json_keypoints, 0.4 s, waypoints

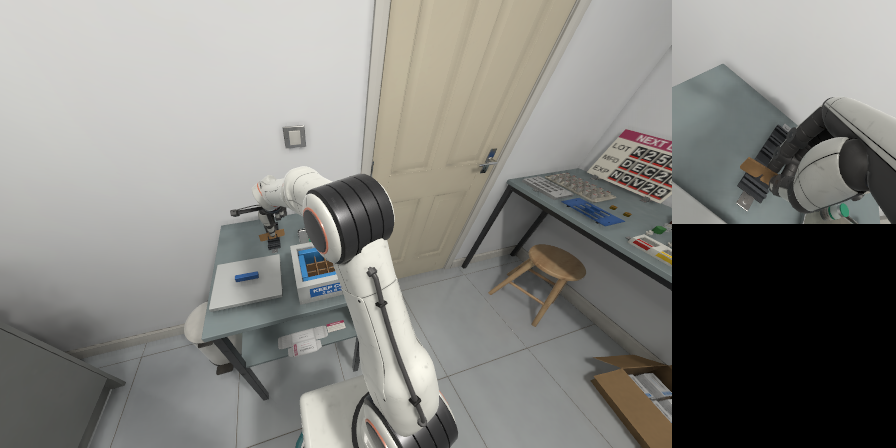R 736 214 96, 0 1 -100, 99 11 0, 0, tips 21 57 176, 33 76 178, 9 77 178, -14 60 80, -31 59 72. Base. Camera 24 136 709, 73 -20 -65, -26 -97 0
{"arm": {"points": [735.9, 212.9, 216.0, 726.2, 212.5, 96.0, 746.1, 214.7, 96.0], "thumb": [21.2, 56.7, 176.1], "index": [33.3, 75.9, 178.2], "middle": [9.2, 76.8, 177.6], "ring": [-13.9, 60.3, 79.7], "little": [-30.8, 59.0, 72.2]}, "base": [0.0, 0.0, 0.000]}

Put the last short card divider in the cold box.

{"arm": {"points": [711.7, 185.9, 246.9, 702.5, 184.4, 126.8, 721.3, 191.1, 126.9], "thumb": [23.0, 68.0, 172.6], "index": [31.9, 69.6, 176.0], "middle": [8.8, 72.3, 175.6], "ring": [-14.9, 61.7, 78.9], "little": [-30.2, 59.0, 72.1]}, "base": [0.0, 0.1, 0.000]}
